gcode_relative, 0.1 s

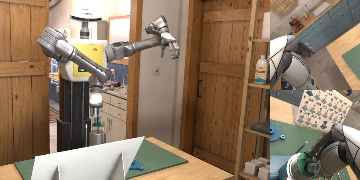R 554 -144 210, 0 0 -100, 85 -52 0, 12, tips 16 35 134, 26 65 136, 6 62 135, -11 47 60. L 521 341 553, 0 0 -100, -100 0 0, 104, tips 9 10 133, 25 -112 135, 7 -113 135, -11 -113 131. Base. Camera 1878 -829 626, -81 56 -16, 56 83 4

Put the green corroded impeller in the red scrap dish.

T1 G91 G1 X-0.6 Y1.1 Z12.3 A0.0 B0.0 C0.0 S0.0
